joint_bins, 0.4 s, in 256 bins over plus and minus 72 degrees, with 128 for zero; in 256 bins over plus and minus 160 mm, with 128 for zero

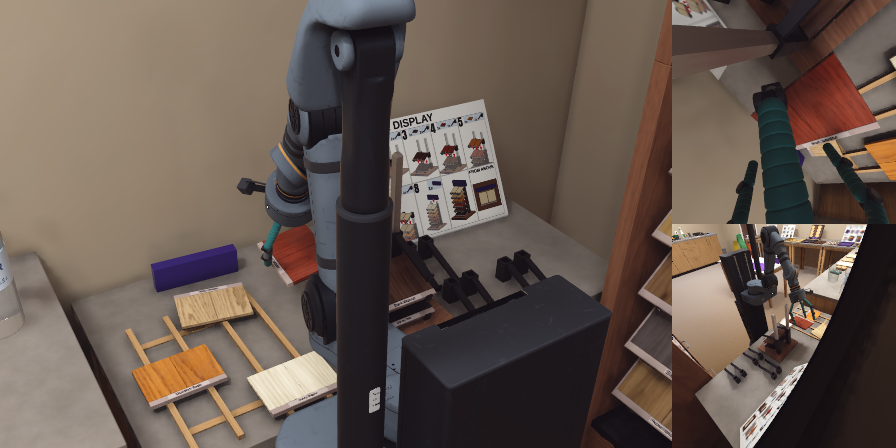R joints -10 23 8 133 -22 9 94, 606 -77 189, 50 -16 -85, -87 -4 -50, 127. Torso joints 704. Base. Camera -566 495 1037, 73 -43 -53, -51 -86 0

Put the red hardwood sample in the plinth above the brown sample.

178 60 101 144 155 138 81 243 128 128 128 128
